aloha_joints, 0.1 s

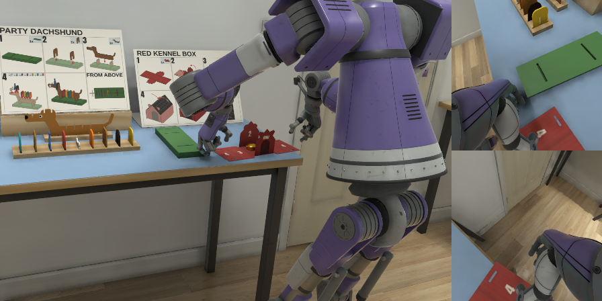R joints 30 18 -10 97 15 -100 100, 463 -214 32, 11 55 -83, 10 -84 -54, 39, tips 15 9 116, 15 84 117, 6 43 74, -10 40 66. L joints 59 38 -67 98 44 -85 147, 454 126 34, 13 -54 -83, -5 -84 54, 40, tips 15 -9 115, 15 -84 116, 6 -44 74, -10 -41 66. Torso joints 500. Base. Camera -802 951 578, 78 -53 -34, -53 -84 9
[1.026, 0.659, -1.169, 1.717, 0.775, -1.485, 2.558, 0.41, 0.015, -0.009, 0.115, 0.015, -0.084, 0.116, 0.006, -0.044, 0.074, -0.010, -0.041, 0.066, 0.530, 0.307, -0.173, 1.684, 0.254, -1.738, 1.739, 0.41, 0.015, 0.009, 0.116, 0.015, 0.084, 0.117, 0.006, 0.043, 0.074, -0.010, 0.040, 0.066, 0.500, 0.000, 0.000, 0.000]

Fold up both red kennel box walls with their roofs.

[1.043, 0.588, -1.209, 1.692, 0.701, -1.559, 2.616, 0.42, 0.015, -0.009, 0.116, 0.015, -0.084, 0.116, 0.006, -0.044, 0.075, -0.010, -0.040, 0.065, 0.537, 0.268, -0.255, 1.684, 0.138, -1.747, 1.804, 0.41, 0.015, 0.009, 0.116, 0.015, 0.084, 0.116, 0.006, 0.043, 0.075, -0.010, 0.040, 0.066, 0.500, 0.000, 0.000, 0.000]
